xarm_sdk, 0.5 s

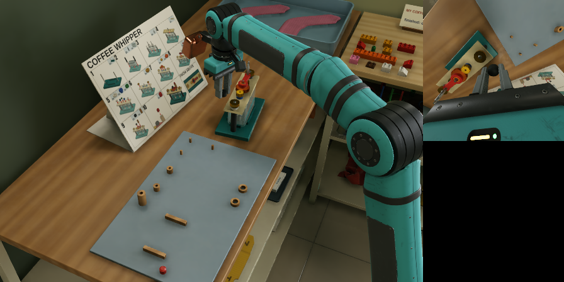R 533 -601 166, 0 0 -100, 66 76 0, 23. Camera 458 527 980, 7 -74 -67, -100 -10 1
arm.set_servo_cartesian([532.8, -600.9, 166.4, 179.8, 0.1, 139.0])
arm.set_gripper_position(174)

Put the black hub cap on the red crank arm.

arm.set_servo_cartesian([511.3, -634.0, 190.3, 180.2, -0.1, 115.2])
arm.set_gripper_position(0)
